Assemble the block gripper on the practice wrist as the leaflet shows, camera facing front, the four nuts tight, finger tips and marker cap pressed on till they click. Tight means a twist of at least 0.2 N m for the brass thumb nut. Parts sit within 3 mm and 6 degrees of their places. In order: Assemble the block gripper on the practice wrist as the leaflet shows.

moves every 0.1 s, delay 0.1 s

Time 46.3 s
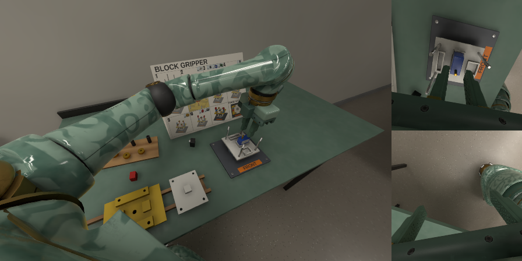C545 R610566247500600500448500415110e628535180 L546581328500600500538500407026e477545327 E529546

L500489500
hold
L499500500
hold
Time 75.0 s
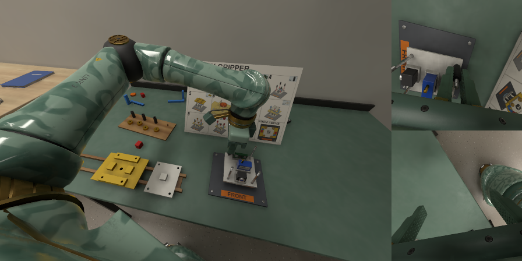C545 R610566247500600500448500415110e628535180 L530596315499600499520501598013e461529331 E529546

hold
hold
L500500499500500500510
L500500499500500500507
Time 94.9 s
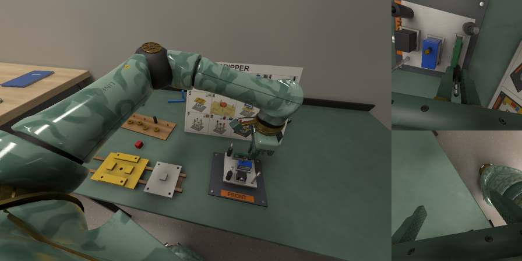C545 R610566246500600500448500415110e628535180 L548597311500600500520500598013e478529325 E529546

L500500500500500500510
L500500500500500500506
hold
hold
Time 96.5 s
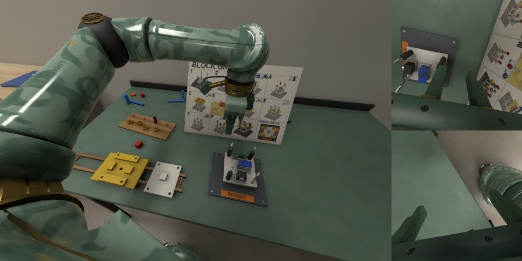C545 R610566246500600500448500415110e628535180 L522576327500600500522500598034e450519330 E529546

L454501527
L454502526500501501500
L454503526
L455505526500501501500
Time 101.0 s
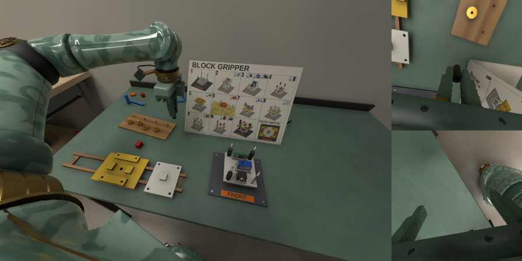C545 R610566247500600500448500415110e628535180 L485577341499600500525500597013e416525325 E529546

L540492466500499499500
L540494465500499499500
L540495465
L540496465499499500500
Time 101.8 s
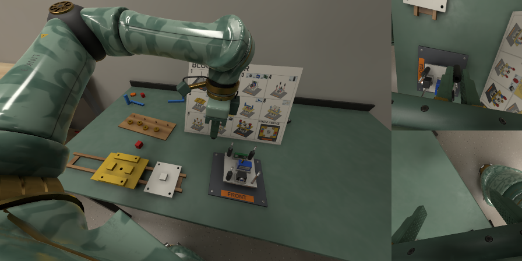C545 R610566247500600500448500415110e629535180 L519573311499600500523500597013e452513328 E529546

L541500465
L541502465500499499500
L539503466
L532503472500499499500
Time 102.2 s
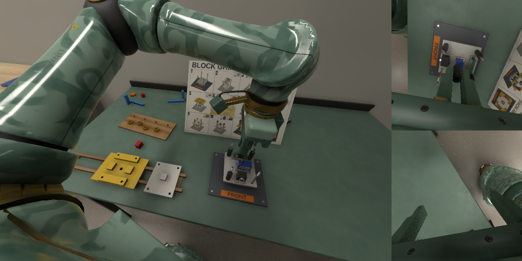C545 R610566247500600500448500415110e628535180 L536573297498600501521500598013e472510322 E529546

L525503479
L513502489
L505500496
hold
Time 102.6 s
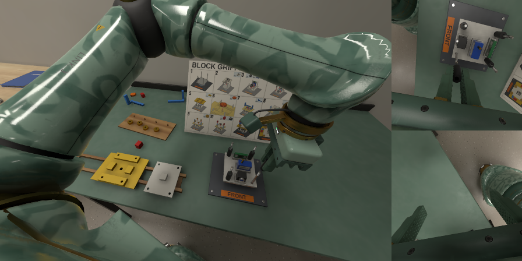C545 R610566247500600500448500415110e628535180 L544575290499600501520500598013e479510319 E529546

hold
L498506500
L496511501
L496510501499500499500
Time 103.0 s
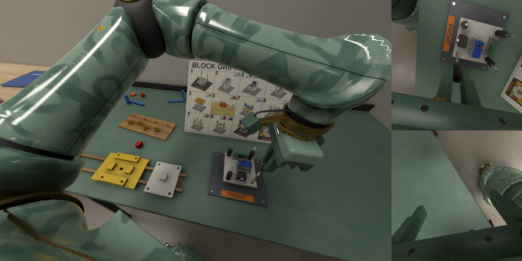C545 R610566247500600500448500415110e628535180 L544576290499600500520500598013e479512320 E529546

L498506500
L500504499500500500500
L500505499
L500508501498500501500
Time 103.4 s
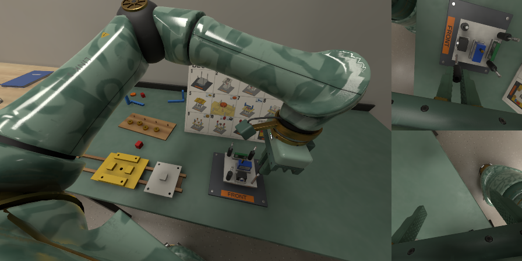C545 R610566247500600500448500415110e628535180 L544579290500600500520500598013e479513320 E529546

L499510502496500501500
L500511502
L500513501
L500518500502500499500
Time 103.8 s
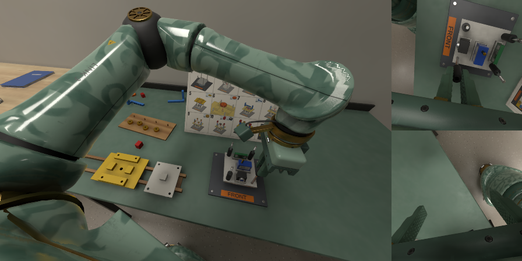C545 R610566247500600500448500415110e629535180 L544583290499600496520505598013e479517322 E529546

L500523499504500499500
L500526499
L499525499
L499517500
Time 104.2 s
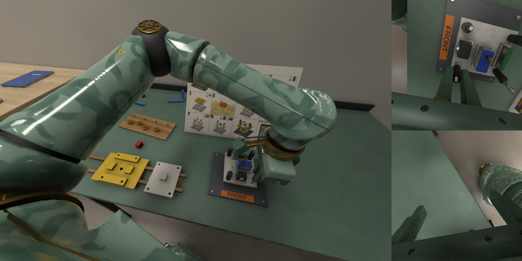C545 R610566247500600500448500415110e628535180 L544592290499600500520500598013e481521322 E529546

L499507500
hold
hold
L500500499500500500510
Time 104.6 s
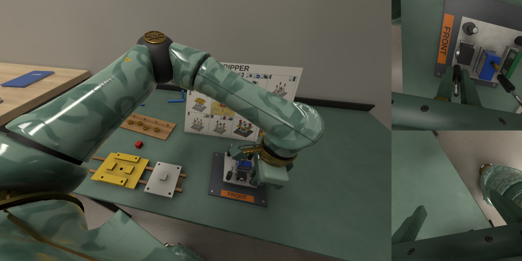C545 R610566247500600500448500415110e628535180 L544597290499600500520500598013e481524323 E529546

L500500499500500500506
hold
L500500500
L500489500
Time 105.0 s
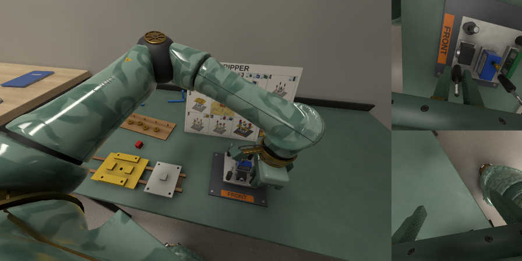C545 R610566247500600500448500415110e628535180 L544597290499600500520501598019e481524323 E529546

L499471500
L499457500
L499453499
L500463499
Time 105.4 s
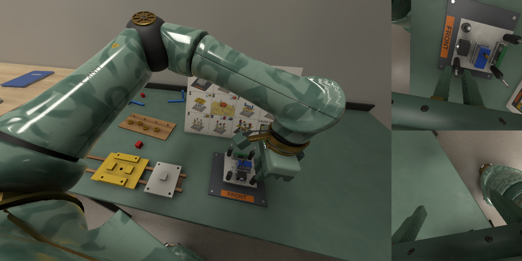C545 R610566247500600500448500415110e629535180 L544581290500600500520500598019e479514321 E529546

L500482499500500500500
hold
hold
hold
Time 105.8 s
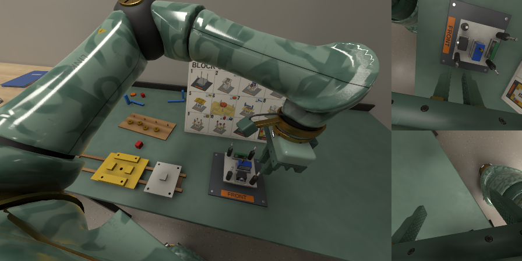C545 R610566247500600500448500415110e628535180 L544577290500600500520500598019e478511320 E529546

B496499504
B484496514
B469492526
B457488536
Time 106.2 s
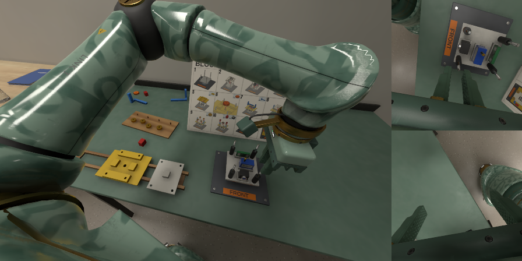C545 R610566246499600500448499415110e628535179 L543577289499600499520501598019e478511319 E529546

B453487540
B456488538
B465491530
B480495517
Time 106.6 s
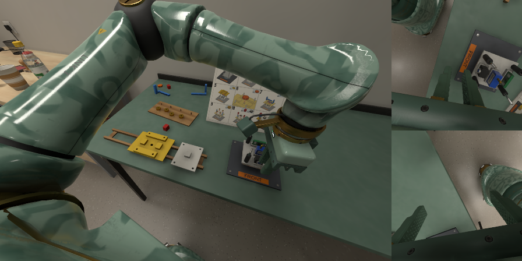C545 R610566247500600500448500415110e629535181 L544577290500600500520500598019e480512322 E529546

hold
hold
hold
hold
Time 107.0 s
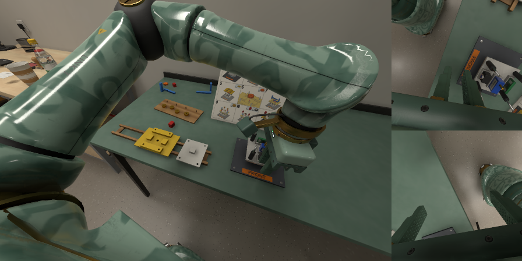C545 R610566246500600500448500415110e628535180 L544577290500600499520501598019e478511319 E529546

hold
hold
L497500502500502500540
L481502511500511500540
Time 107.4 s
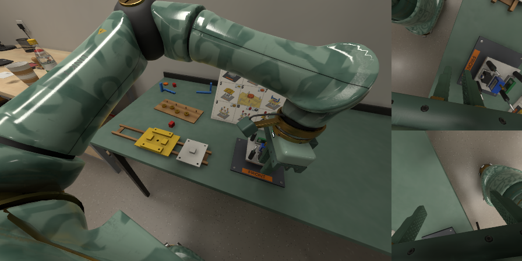C545 R610566247500600500448500415110e628535180 L543577290500600500521500598028e478512320 E529546

L463505520500520500540
L454507526500525500540
L452506527500526500540
L453506526500526501512
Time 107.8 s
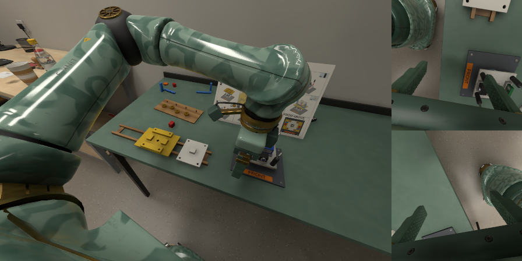C545 R610566247500600500448500415110e629535180 L526579300500600499552500585108e460518328 E529546

L453506526500526501500
L454507527500526501500
L453507527501526501500
L453507526501525501500
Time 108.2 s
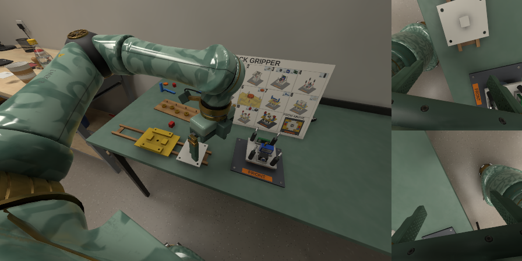C545 R610566247500600500448500415110e628535180 L507582311500600499581500559109e437527331 E529546

L454507526500525500500
L453508527500526501500
L453509527500526501500
L453509526500526501500
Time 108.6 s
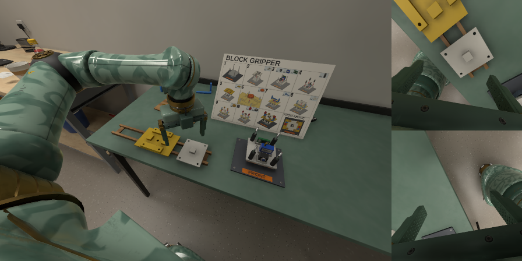C545 R610566247500600500448500415110e629535180 L487586322500600499597500525109e415536326 E529546

L454510526501526500500
L454512526501526500500
L456513525500526501500
L463513521501526501500
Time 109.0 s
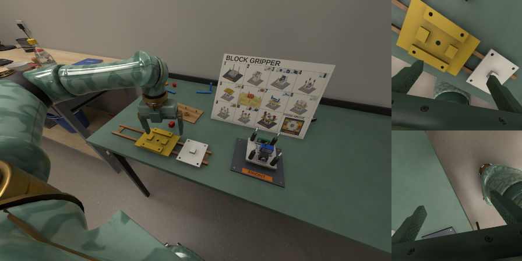C545 R610566247500600500448500415110e629535180 L468591334500600499599500486109e398541316 E529546

L474511515501524500500
L486506508500515500500
L495502503
hold
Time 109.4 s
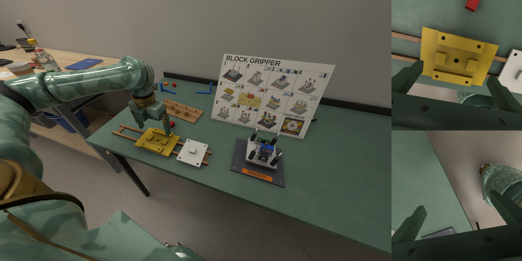C545 R610566247500600500448500415110e629535180 L461594338500600499593499464109e393543312 E529546

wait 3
L500499499
L500499498
hold
hold
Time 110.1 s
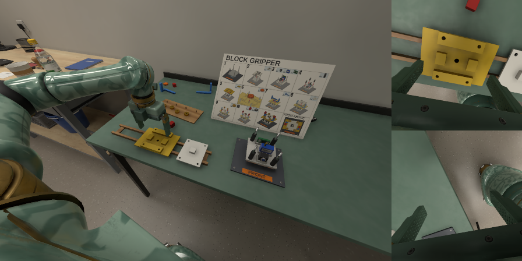C545 R610566247500600500448500415110e629535180 L461594338500600499594500465109e393543312 E529546

L500500500
hold
L500506500
L500517499
L500525499
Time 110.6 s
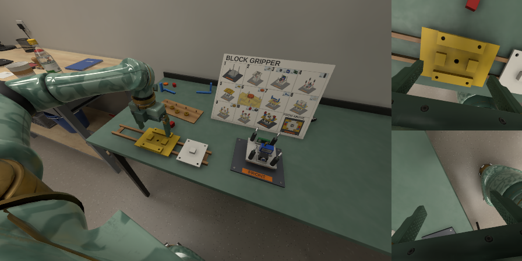C545 R610566247500600500448500415110e629535180 L461597338500600499594500465109e393544312 E529546

L500527500501500500500
L500523500
L500515500
L500507500
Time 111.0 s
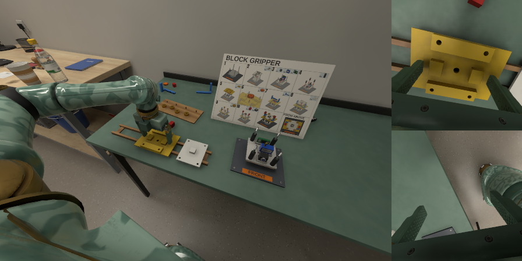C545 R610566247500600500448500415110e629535180 L461607338500600499594500465109e393547312 E529546

hold
hold
L500499499500500500460
L500500500500500500460
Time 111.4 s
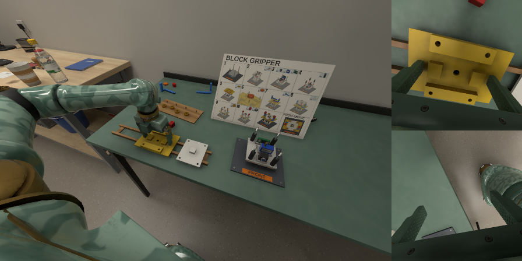C545 R610566247500600500448500415110e629535180 L461608337500600499594500465104e393547312 E529546

L500500500500500500460
L500500500500500500490
L499499500500500500490
L499493500500500500490
L502483499
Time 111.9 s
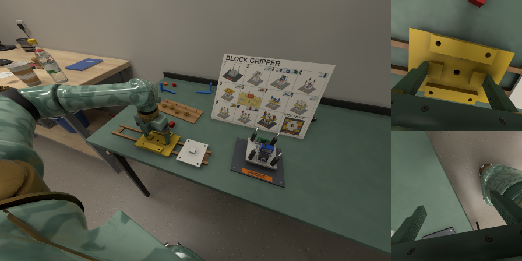C545 R610566247500600500448500415110e629535180 L461607338500600499594500465091e393547312 E529546

L511469497
L522459495
L533460494
L541466493
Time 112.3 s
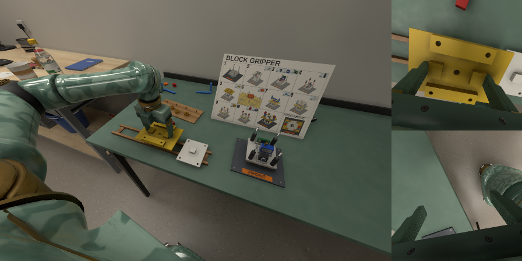C545 R610566247500600500448500415110e629535180 L467594336500600500594500465091e396544315 E529546

L546473491
L549478490
L550482490e548485521
L552485490e549484517
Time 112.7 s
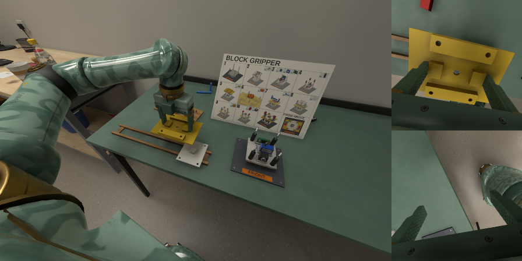C545 R610566246500600500448500415110e629535180 L490582332499600499594501465091e419538328 E529546

L552488490
L553490489
L553492489
L553493490
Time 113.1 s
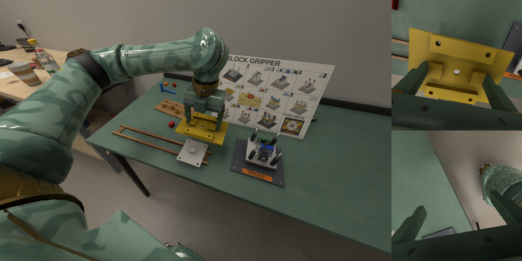C545 R610567247500600500448500415110e629535180 L512578328498600499594501465091e441533332 E529546

L554495490
L554496490
L553498489
L553499489
